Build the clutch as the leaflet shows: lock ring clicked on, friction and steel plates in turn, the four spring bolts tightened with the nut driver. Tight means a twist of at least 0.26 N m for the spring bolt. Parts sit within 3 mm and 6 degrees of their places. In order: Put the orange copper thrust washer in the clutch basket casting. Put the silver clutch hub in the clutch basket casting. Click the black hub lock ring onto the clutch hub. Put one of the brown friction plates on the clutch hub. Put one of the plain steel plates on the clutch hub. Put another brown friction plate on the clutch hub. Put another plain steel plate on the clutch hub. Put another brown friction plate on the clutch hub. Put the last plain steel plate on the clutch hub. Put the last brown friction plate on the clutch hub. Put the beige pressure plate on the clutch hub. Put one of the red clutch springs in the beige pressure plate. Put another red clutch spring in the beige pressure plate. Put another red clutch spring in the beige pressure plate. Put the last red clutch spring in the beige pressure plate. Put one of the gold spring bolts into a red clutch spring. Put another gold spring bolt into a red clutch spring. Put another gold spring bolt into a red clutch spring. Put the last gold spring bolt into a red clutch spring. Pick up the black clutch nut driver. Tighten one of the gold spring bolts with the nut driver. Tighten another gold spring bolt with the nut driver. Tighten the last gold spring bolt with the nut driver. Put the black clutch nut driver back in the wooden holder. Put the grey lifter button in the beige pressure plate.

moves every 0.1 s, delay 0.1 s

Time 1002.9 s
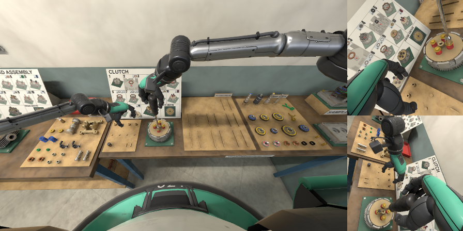C551 R478578330501600501408501540046t515516624i521577625m504577625r488578622l473580609e583518304 L439619341500600500445500417060t515491624i523416626m506416625r490459566l479461559e377545257 E497551

R500499502499456501500e491540507
R500500501498451501500
R502501500498446500500
R501498500499442500500
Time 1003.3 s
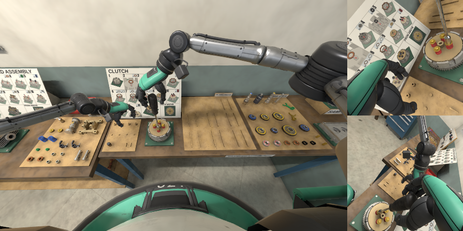C551 R479577331500600501404501474046t515516624i521577625m504577625r488578622l473580609e580531306 L439618341500600499445500417060t515491624i523416626m506416625r490459566l479461559e376545256 E497551

R500499500499440500500t500504500i500497500m500497500r500496500l500498500
R499499500498440500500t500505500i500495500m500495500r500495500l500496500
R499499500498445500500t500508500i500492500m500493500r500492500l500493500e443492503
R500499500499466499500t500507500i500493500m500493500l500493500
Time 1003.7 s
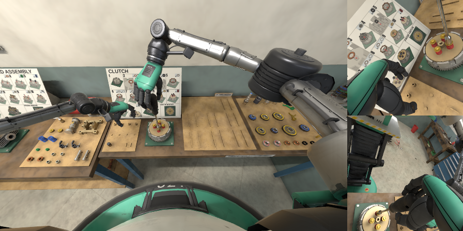C551 R479577331499600500457500410039t515520624i521574625m504574625r488574622l473577609e559536310 L439618341500600499445500417060t515491624i523416626m506416625r490459566l479461559e376545256 E497551

Rt501509498i500496499m500498499r500495500l500494500
Rt500500501i500498500m500499500l500499500
Rt500499500i500499500m500498500r500495500l500495500
Rt501509498i500493499m500497500
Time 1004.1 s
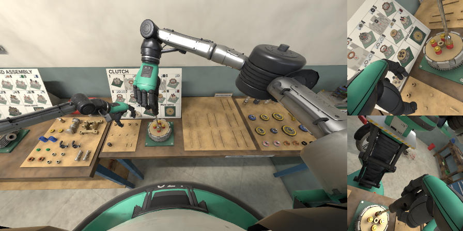C551 R480578331500600500476500403030t515525624i521569625m504570625r488568622l473571609e550534311 L439619341500600499445500417060t515491624i523416626m506416625r490459566l479461559e377545257 E497551

Rt502524493i500487497m500493499r500498500l500497500
Rt502521494r500498500l500497500
R499500499500505500500i499487496m501495498
R500500499500527500500t502520493i499485495m501493497
